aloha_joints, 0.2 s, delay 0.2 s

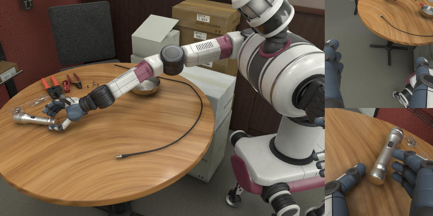R joints 122 4 68 29 41 32 -39, 1046 -171 780, 90 -14 -42, 5 -91 42, 45, tips 0 -32 145, 23 31 146, 0 30 146, -23 31 146. L joints 140 137 124 131 146 78 -117, 370 406 1040, 69 -50 -52, -58 -81 2, 126, tips 0 76 145, 23 -74 147, 0 -74 147, -23 -74 147. Torso joints 20. Camera 829 780 1464, -19 -79 -58, -97 23 1
[2.435, 2.391, 2.170, 2.286, 2.541, 1.356, -2.050, 1.00, 0.000, 0.076, 0.145, 0.023, -0.074, 0.147, 0.000, -0.074, 0.147, -0.023, -0.074, 0.147, 2.122, 0.065, 1.183, 0.503, 0.708, 0.561, -0.680, 0.36, 0.000, -0.032, 0.145, 0.023, 0.031, 0.146, 0.000, 0.030, 0.146, -0.023, 0.031, 0.146, 0.020]

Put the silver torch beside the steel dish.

[2.435, 2.391, 2.169, 2.286, 2.541, 1.356, -2.050, 1.00, 0.000, 0.076, 0.145, 0.023, -0.074, 0.147, 0.000, -0.074, 0.147, -0.023, -0.074, 0.147, 2.119, 0.061, 1.183, 0.496, 0.709, 0.559, -0.682, 0.19, 0.000, -0.021, 0.145, 0.023, 0.019, 0.146, 0.000, 0.019, 0.146, -0.023, 0.019, 0.146, 0.020]
